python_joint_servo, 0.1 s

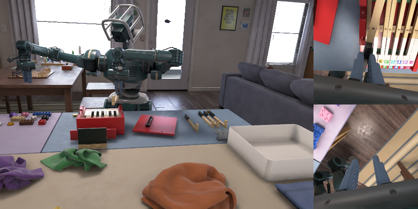R joints 81 116 -65 107 -81 105 19, 217 -569 176, -1 0 -100, -43 -90 0, 28. L joints 107 20 -88 112 -74 91 95, 348 15 172, 3 0 -100, 5 -100 0, 10. Torso joints 265. Base. Camera 1622 259 507, -95 -2 -30, -4 100 4
right.servo_j([1.406, 2.027, -1.139, 1.871, -1.411, 1.825, 0.326])
right.gripper.move(0.028)
left.servo_j([1.872, 0.342, -1.541, 1.951, -1.292, 1.592, 1.663])
left.gripper.move(0.010)
torso.move(0.265)
base.move(0.000, 0.000, 0.000)

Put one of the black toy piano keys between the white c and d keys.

left.servo_j([1.839, 0.278, -1.595, 1.951, -1.344, 1.526, 1.870])
left.gripper.move(0.000)
